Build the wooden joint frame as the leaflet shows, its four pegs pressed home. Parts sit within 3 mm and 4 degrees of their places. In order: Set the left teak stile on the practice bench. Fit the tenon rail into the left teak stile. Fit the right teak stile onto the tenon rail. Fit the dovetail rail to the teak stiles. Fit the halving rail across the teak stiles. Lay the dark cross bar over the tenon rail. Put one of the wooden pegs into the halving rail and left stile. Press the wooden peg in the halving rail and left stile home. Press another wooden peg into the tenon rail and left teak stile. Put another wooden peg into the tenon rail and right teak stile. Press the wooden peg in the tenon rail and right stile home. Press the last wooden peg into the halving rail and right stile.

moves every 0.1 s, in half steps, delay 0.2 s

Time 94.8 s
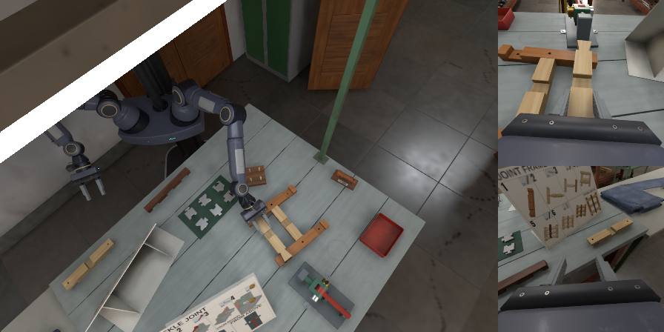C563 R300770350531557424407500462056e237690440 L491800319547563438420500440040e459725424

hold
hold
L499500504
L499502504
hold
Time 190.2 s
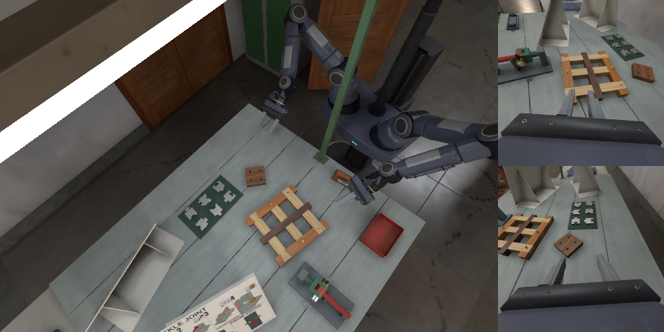C563 R491770435451558435420500560060e531702543 L566770338424557468461500592024e671687359

done
